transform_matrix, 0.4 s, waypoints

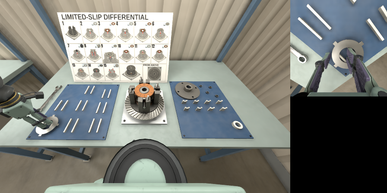R 447 493 27, 0 0 -100, -71 -70 0, 46. Base. Head 0 50. Camera 233 0 459, 64 0 -77, 0 -100 0
matrix: 0.702 -0.712 0.000 0.447 -0.712 -0.702 0.001 0.493 0.000 -0.001 -1.000 0.027; gripper: 0.046
base: 0.000 0.000 0.000
head: 0.001 0.873

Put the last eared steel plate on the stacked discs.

matrix: 0.702 -0.712 0.000 0.448 -0.712 -0.702 0.001 0.493 -0.001 -0.001 -1.000 0.027; gripper: 0.031
